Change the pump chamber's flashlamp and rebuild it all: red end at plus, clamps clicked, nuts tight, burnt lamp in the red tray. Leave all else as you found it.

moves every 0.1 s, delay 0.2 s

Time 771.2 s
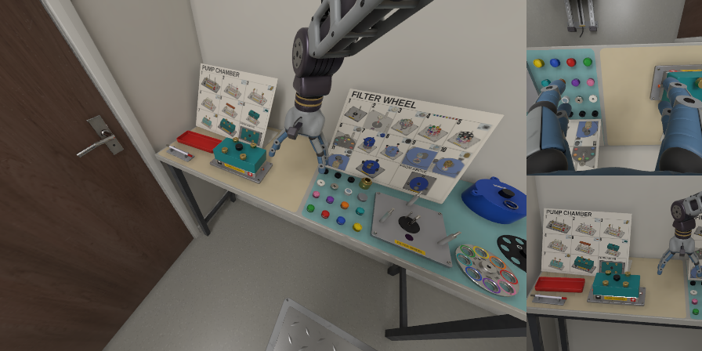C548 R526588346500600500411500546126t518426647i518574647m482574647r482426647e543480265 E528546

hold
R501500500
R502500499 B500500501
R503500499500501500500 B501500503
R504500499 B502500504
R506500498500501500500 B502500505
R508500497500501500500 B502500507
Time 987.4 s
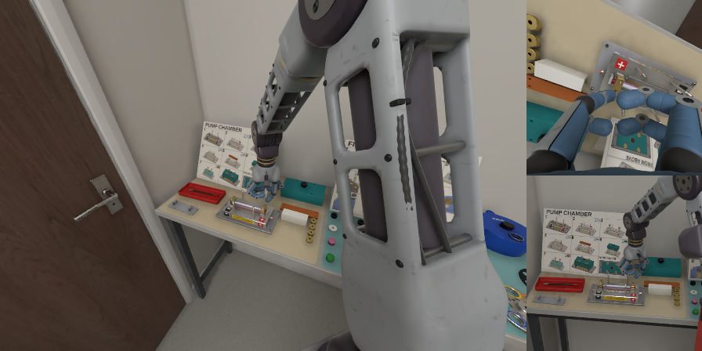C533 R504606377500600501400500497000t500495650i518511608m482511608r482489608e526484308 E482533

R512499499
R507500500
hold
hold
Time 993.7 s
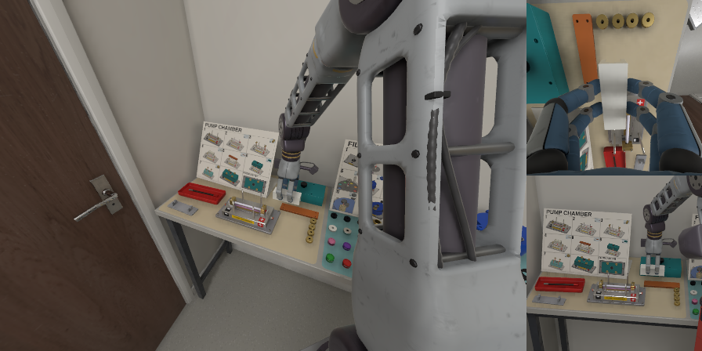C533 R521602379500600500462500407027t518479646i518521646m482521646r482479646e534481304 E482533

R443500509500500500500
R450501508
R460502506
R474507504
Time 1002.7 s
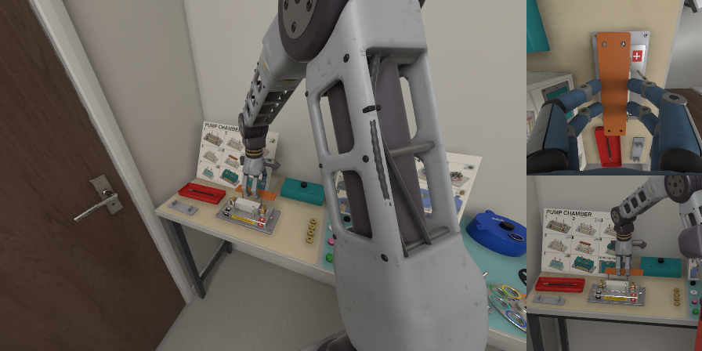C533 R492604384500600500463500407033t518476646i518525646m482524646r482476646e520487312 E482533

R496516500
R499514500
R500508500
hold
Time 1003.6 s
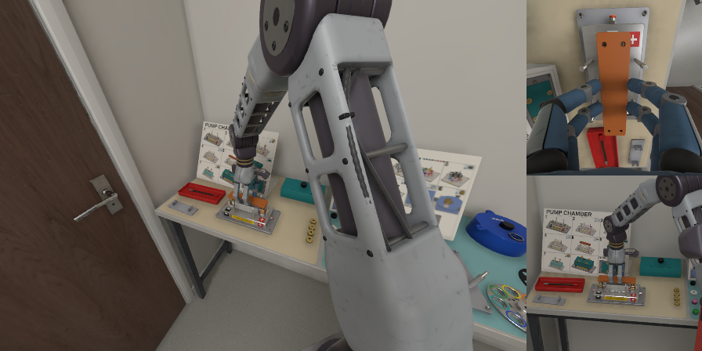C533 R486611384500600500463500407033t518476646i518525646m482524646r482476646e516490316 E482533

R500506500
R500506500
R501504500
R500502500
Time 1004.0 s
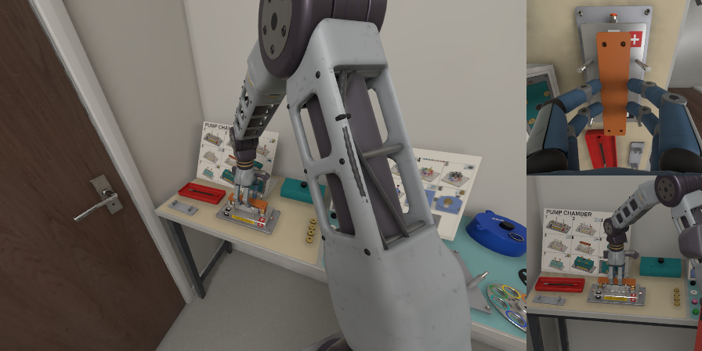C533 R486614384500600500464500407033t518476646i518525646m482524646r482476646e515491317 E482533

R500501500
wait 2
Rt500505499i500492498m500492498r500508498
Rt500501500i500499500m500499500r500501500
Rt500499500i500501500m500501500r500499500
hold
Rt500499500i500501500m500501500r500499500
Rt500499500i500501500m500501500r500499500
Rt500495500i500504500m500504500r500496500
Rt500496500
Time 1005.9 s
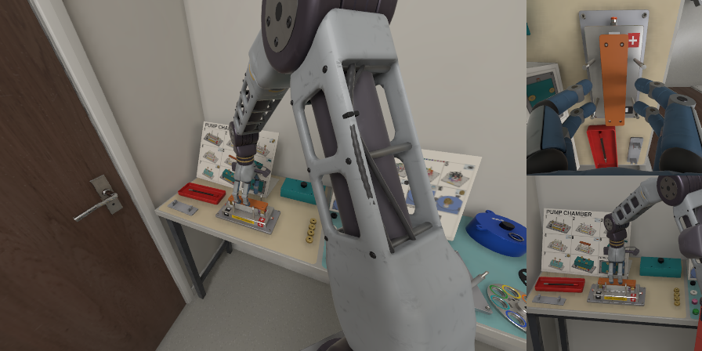C533 R486608384500600500464500407060t518462646i518537646m482537646r482462646e517489315 E482533

R528494499t500489500i500512500m500512500r500488500
R539499498t500489500i500512500m500512500r500489500
R547500497t500489500i500512500m500512500r500489500
R554500496t500490500i500510500m500510500r500490500
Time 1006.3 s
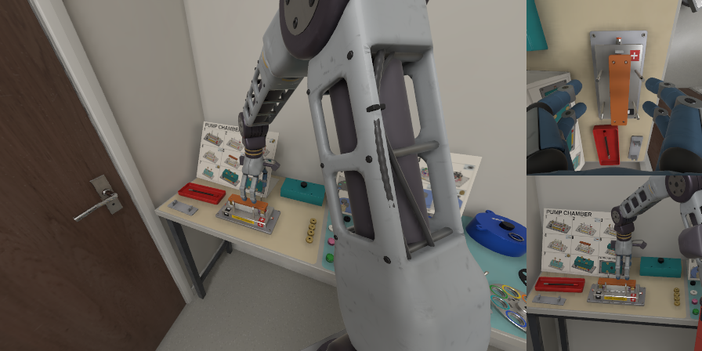C533 R495603383500600500464500407089t518447647i518552647m482552647r482448647e521486311 E482533

R557500499r500493500
R555500505500501499500
R549500512
R544500521i500501500
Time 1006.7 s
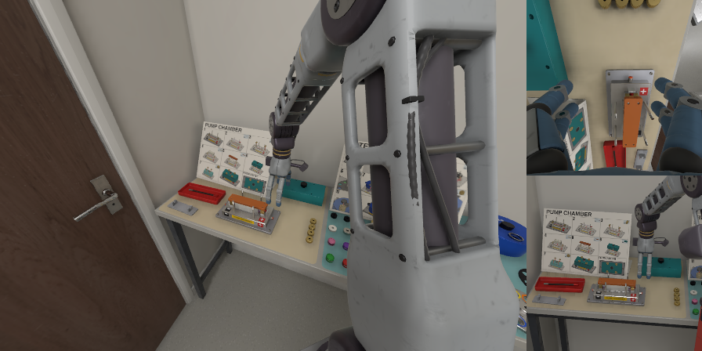C533 R519603383499600500464500407111t518436647i518563647m482563647r482437647e531483308 E482533

R538501531
R532500540
R526500544
R522500546
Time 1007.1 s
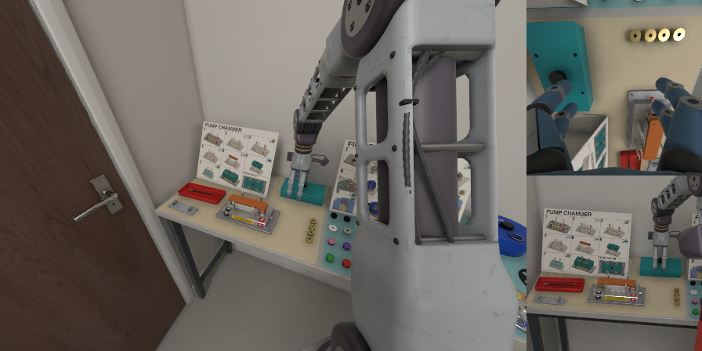C533 R537603394500600500463499407113t518436647i518564647m482563647r482436647e539486314 E482533

R517503541
R513507531
R508511520
R505514512
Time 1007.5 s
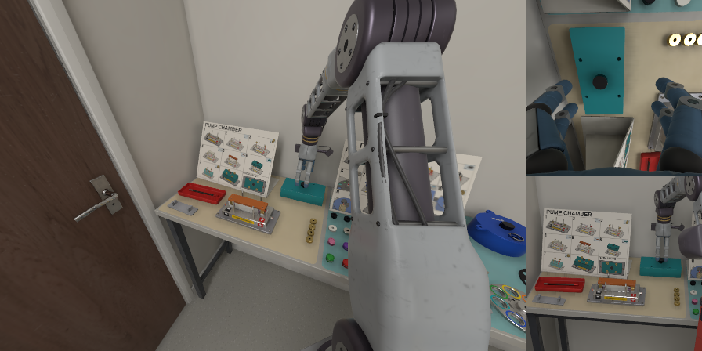C533 R545603410500600499463499407113t518436647i518564647m482563647r482436647e543495327 E482533

R502514506
R501512503
R500508501
hold
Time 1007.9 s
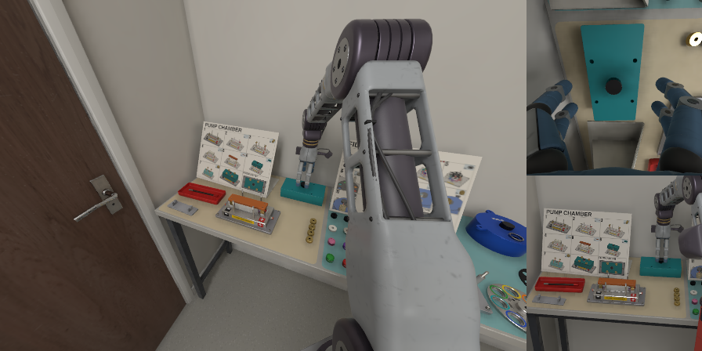C533 R548609417500600500463500407113t518436647i518564647m482563647r482436647e544501334 E482533

hold
hold
R500508500
R500517499
R500523499
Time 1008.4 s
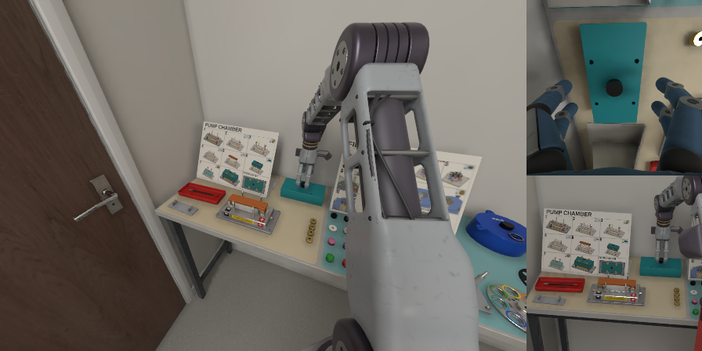C533 R548611417500600500463500407113t518436647i518564647m482563647r482436647e544501334 E482533

R500523500
R500522500500501500500
R500517500t500503500i500499500m500498500r500502500
R500513500t500506500i500495500m500495500r500505500
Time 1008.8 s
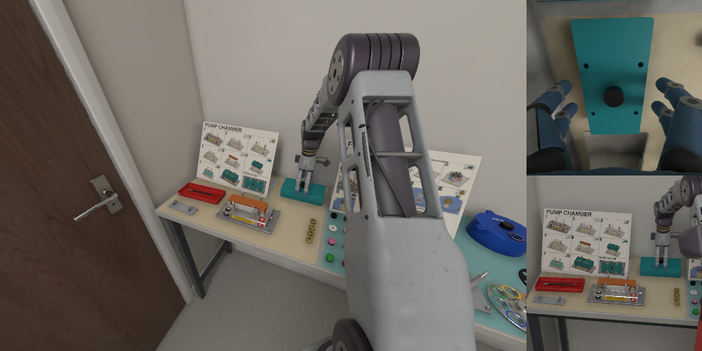C533 R548618417500600500463500407113t518436647i518564647m482563647r482436647e544505338 E482533

R500509500t500509500i500492500m500492500r500508500
R500504500t500510500i500490500m500495500r500505500
R500501500i500496500m500495500r500505500
R500501500t500494500i500495500m500495500r500505500
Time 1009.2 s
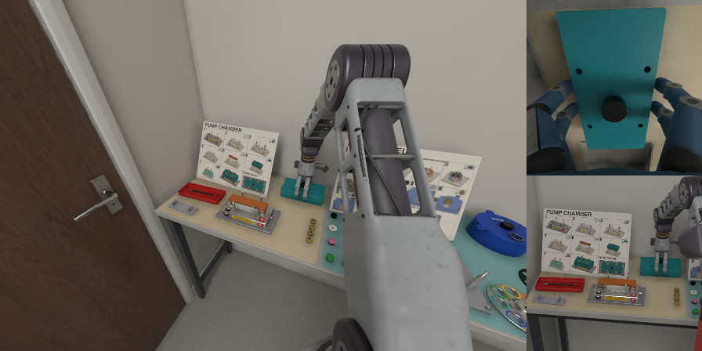C533 R548626417500600500462500407102t518441647i518560647m482559647r482441647e544507340 E482533

Rt500503501i500487501m500487501r500513501
Rt500515502i500473500m500474500r500526500
Rt500525500i500462497m500462497r500539497
Ri500463496
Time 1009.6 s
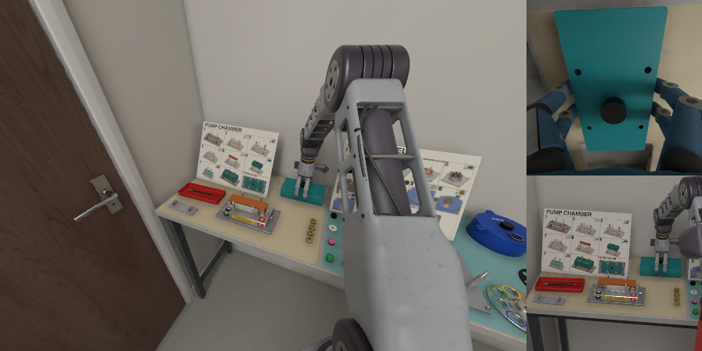C533 R548626417500600500462500407095t518444647i518554647m482554647r482445646e544507340 E482533

Rm500463496
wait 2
R500492500
R500483500
R500470500
R500459500
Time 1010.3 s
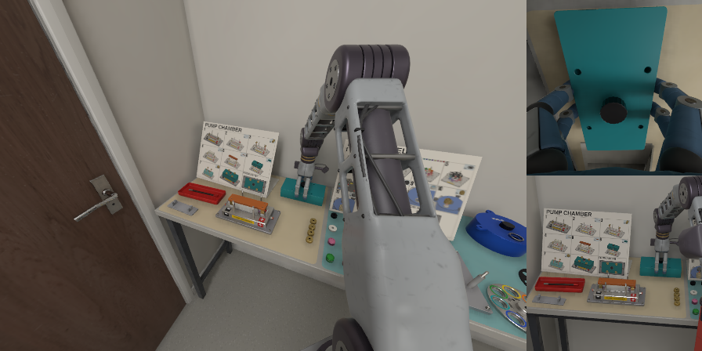C533 R548625417500600500462500407092t518445647i518553647m482553647r482446647e544507340 E482533

R498452496
R496452490
R492460480
R488470471
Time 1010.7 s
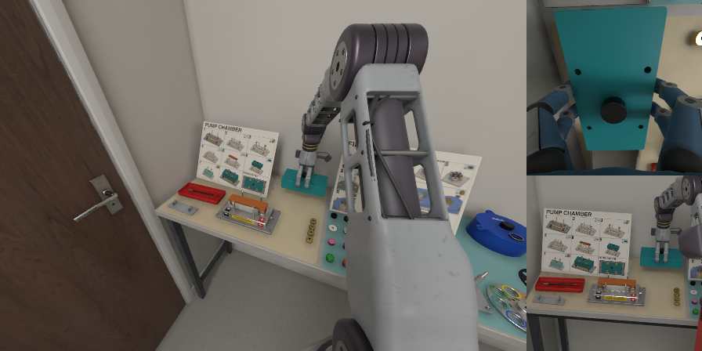C533 R548610416500600500462500407092t518445647i518553647m482553647r482446647e544500333 E482533

R482481460
R478490453
R474495454
R469497459
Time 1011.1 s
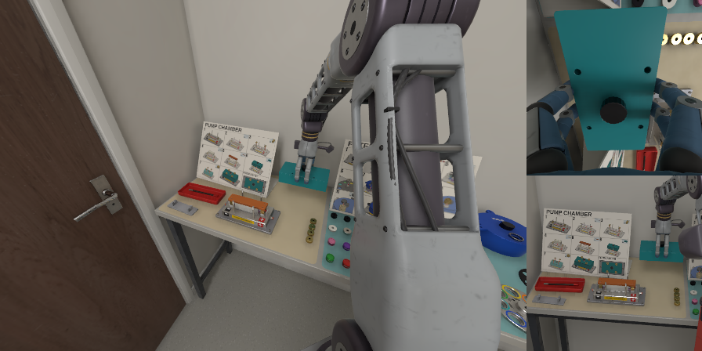C533 R542597404500600500462500407092t518445647i518553647m482553647r482446647e541490320 E482533

R462498468
R457498476
R450498487
R445498495t500521499i500464496m500464496r500537496
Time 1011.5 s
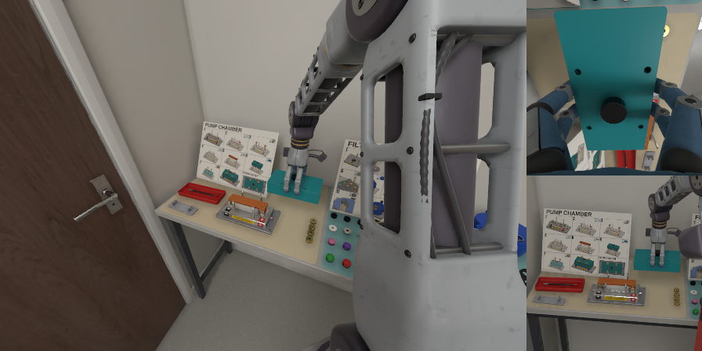C533 R529596386500600500462500407092t518445647i518553647m482553647r482446647e536482307 E482533

R443498501
R444498503
R451498504500499501500
R460499503t500520500i500465497m500465497r500535497
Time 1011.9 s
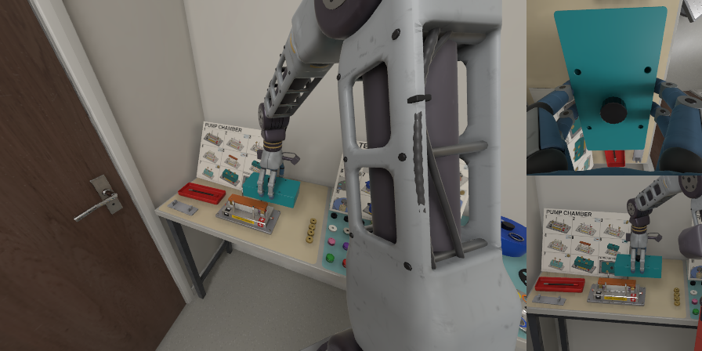C533 R506596383501600500462500407092t518445647i518553647m482553647r482446647e528482306 E482533

R473502502
R483505501
R492507501
R496506500
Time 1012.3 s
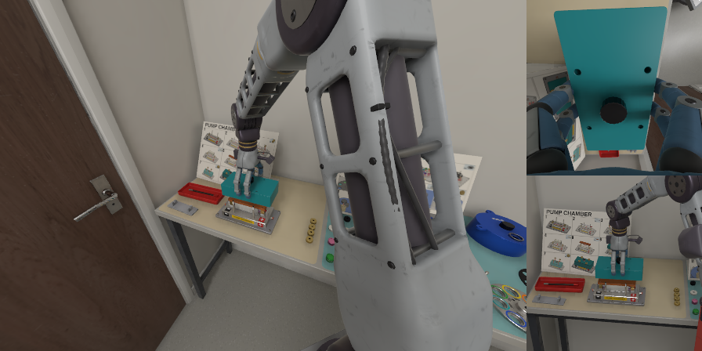C533 R489597384500600500463500407092t518445647i518553647m482553647r482446647e520485309 E482533

R500503500
hold
hold
Rt500519500i500466497m500466497
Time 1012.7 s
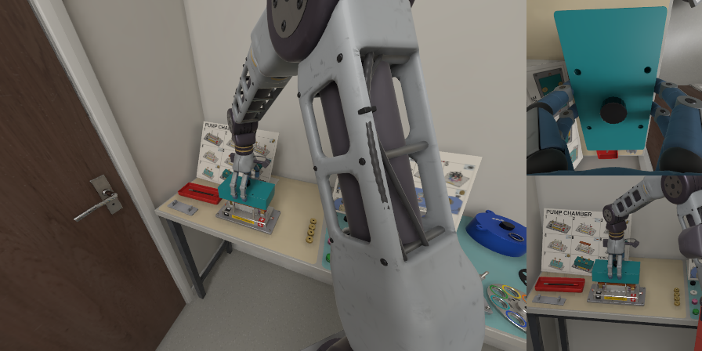C533 R486600384500600500463500407092t518445647i518553647m482553647r482446647e518487311 E482533

R500498500
R500502499
R499505499500501500500
R499506499
R500505500
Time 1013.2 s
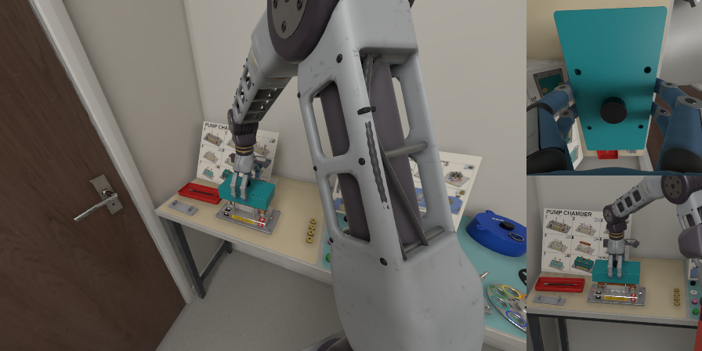C533 R486601384500600500463500407092t518445647i518553647m482553647r482446647e518487311 E482533

R501509500
R500515500
R500517500
R500515500
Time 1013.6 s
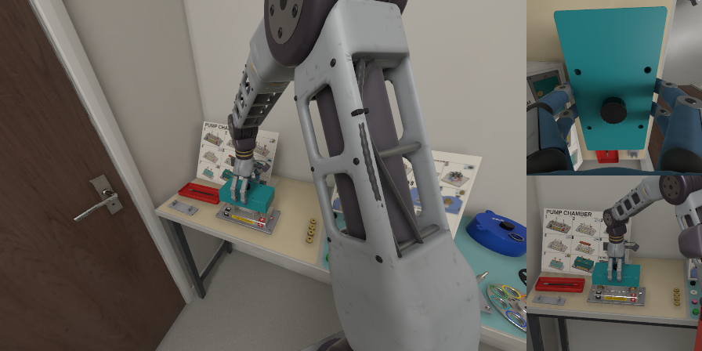C533 R486605384500600500462500407092t518445647i518553647m482553647r482446647e517488313 E482533

R500511500
R500508499
R500507500
R500507500
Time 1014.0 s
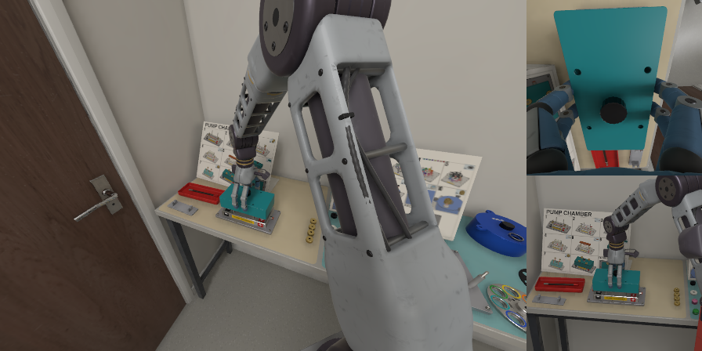C533 R486612384500600500462500407092t518445647i518553647m482553647r482446647e516490316 E482533

R500507500
R500505500
R500502500
hold
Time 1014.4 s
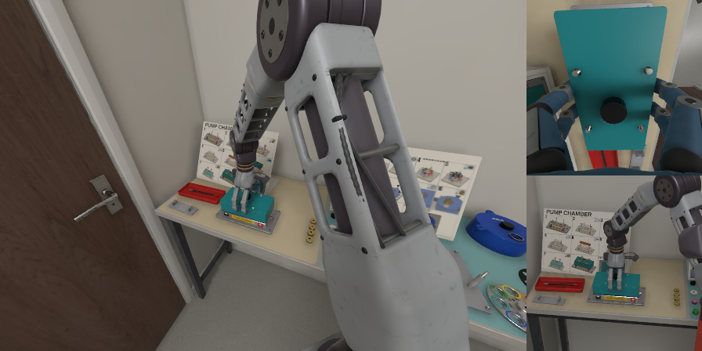C533 R486616384500600500462500407092t518445647i518553647m482553647r482446647e515492318 E482533

hold
R500501500t500510500i500483500m500483500r500518500
Rt500499500i500500501m500500501r500500501
Ri500501500m500501500r500499500
hold
Rt500499500i500500499m500500499r500499500
Ri500501500m500501500
Rt500495500i500504500m500504500r500496500
Rt500493500i500509501m500508501r500493500
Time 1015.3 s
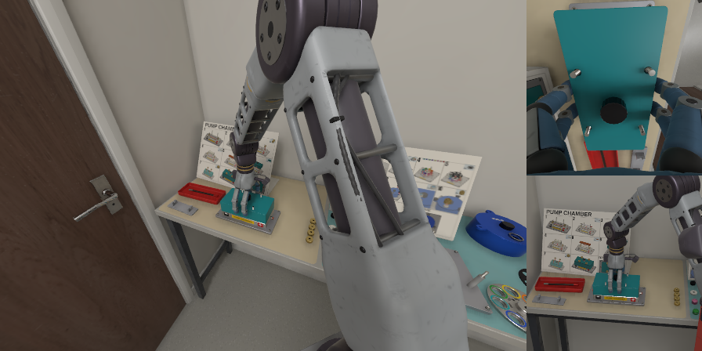C533 R486617384500600500462500407097t518443647i518556647m482556647r482443647e515492318 E482533

Ri500507500m500507500
hold
Rr500499500
hold
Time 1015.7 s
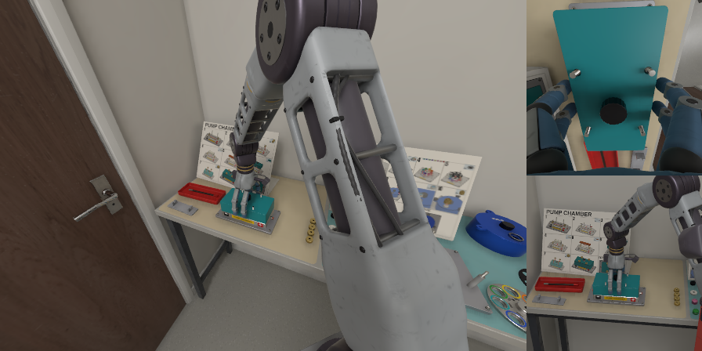C533 R486618384500600500462500407112t518436647i518564647m482564647r482436647e515492318 E482533

R500494500t500507500i500497500m500497500r500503500
R500483500t500511500i500494500m500493500r500506500
R501473500t500511500i500491500m500490500r500509500
R501469500500501500500t500507500i500490500m500489500r500511500
R506474499500505500500t500492500i500489500m500489500r500511500
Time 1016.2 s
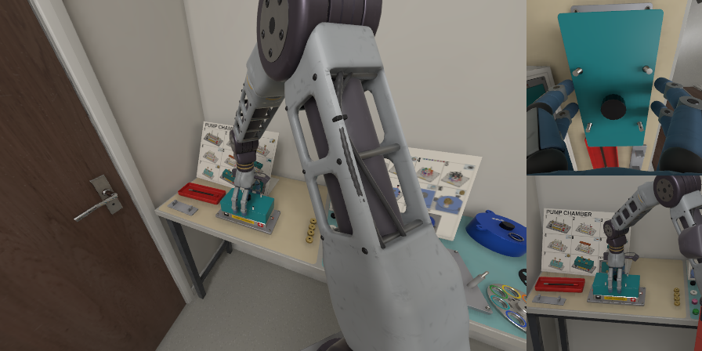C533 R486614384500600500462500407104t518442647i518561647m482561647r482439647e515491317 E482533

R515483498500510500500i500489500m500489500r500511500
R527492497500517500500t500492499i500488500m500489500r500511500
R538497496500525500500i500488500m500489500r500512500
R548499496500533500500i500488500m500488500r500512500
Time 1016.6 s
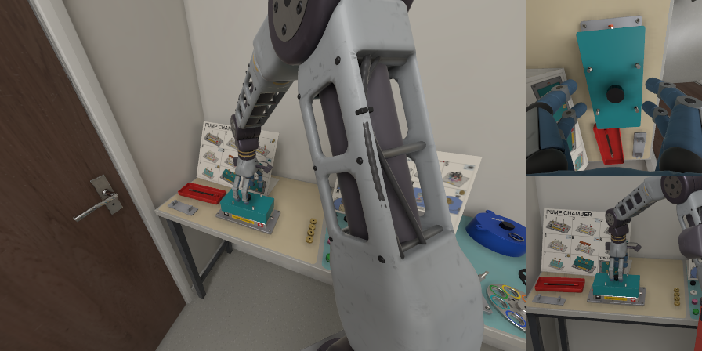C533 R488604384500600500457500410092t518442647i518550647m482549647r482450647e519487311 E482533

R556500495500538500500i500489500m500488500r500512500
R561500494500541500500i500489500m500488500r500511500
R562500493499542500500t500505501i500496500m500497500r500504500
R561501494499542500500t500519500i500491498m500492498r500508498
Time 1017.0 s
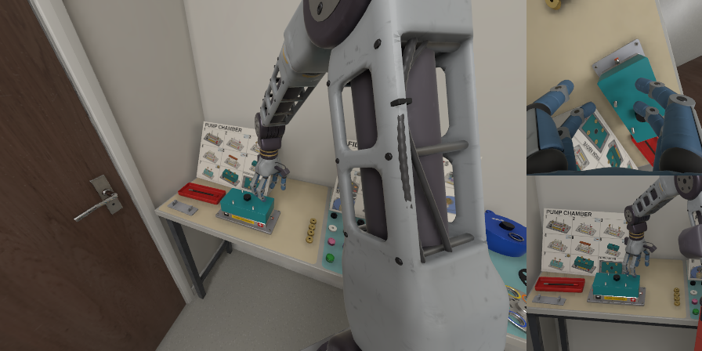C533 R509603382500600500420500441081t518438646i518534647m482534647r482466647e528483308 E482533

R560503495500541499500t500510500i500498500m500498500r500502500
R554508495500536499500t500507499i500496500m500496500r500504500
R544516495500530499500t500504500
R532525496500522499500t500509500
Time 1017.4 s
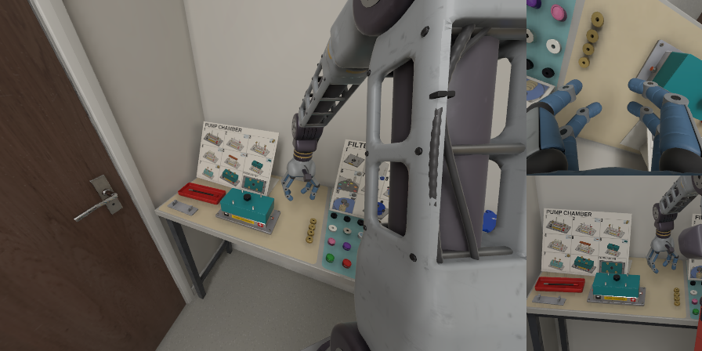C533 R536603379499600500400499500059t518451647i518526646m482526646r482474646e539481305 E482533

R521529498500514499500t500511500
R511529499500508500500t500511500
R505525500t500511500
R501520500t500511500
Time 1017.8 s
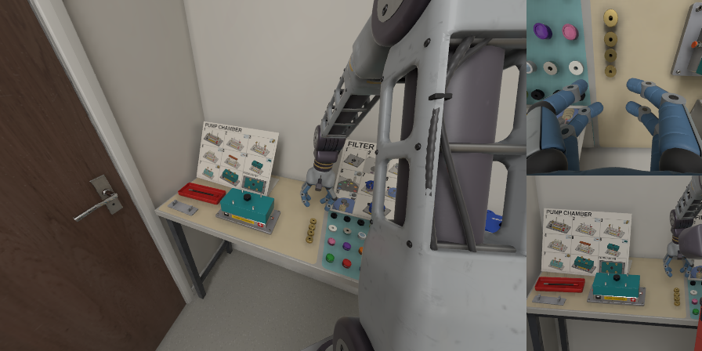C533 R551613377500600500406500534050t518459647i518525646m482524646r482475646e545484310 E482533

R500515500500500499500i500499500m500499500r500501500
R500509500t500508498i500486496m500486496r500514496
R500504500500500500500t500501500i500499500m500500501r500501500
Rt500502500i500503501m500503501r500497501
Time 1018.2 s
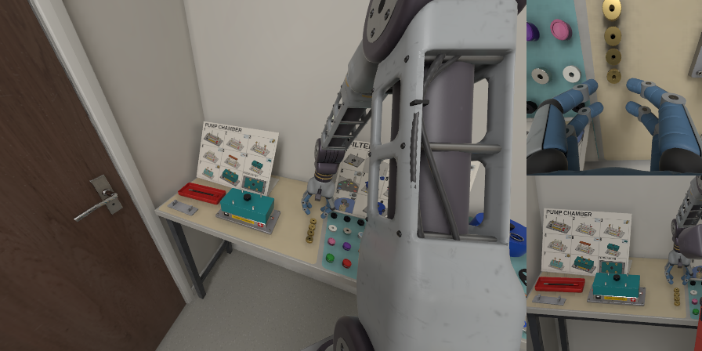C533 R552622377500600500407500537036t518472647i518524646m482524646r482476646e546487316 E482533

Rt500501501
hold
R500504500i500501500r500499500
R499511500
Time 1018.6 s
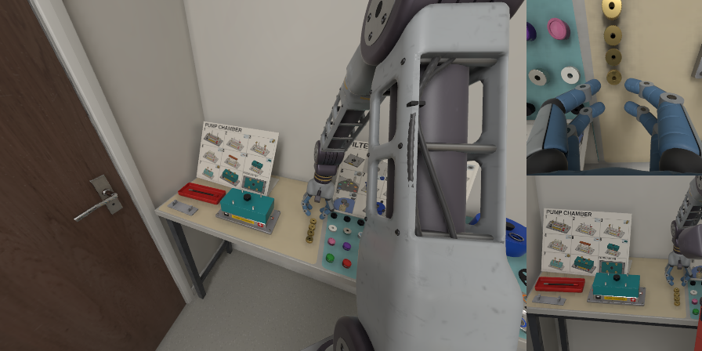C533 R552623377500600500407500537031t518475646i518522646m482522646r482478646e546487317 E482533

R499515500
R500515500
R500512500t500503500i500497500m500497500r500503500
R500509500t500505500i500495500m500495500r500505500
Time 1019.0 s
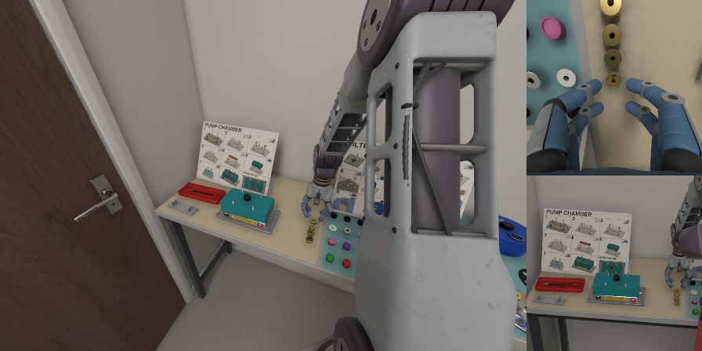C533 R552626377500600500407500537032t518476647i518524647m482524647r482476647e546489319 E482533

R500506500t500505500m500495500
R500503500t500505500i500495500m500495500r500505500
Rt500502500i500495500m500495500r500505500
Rt500503499i500496499m500496499r500504499
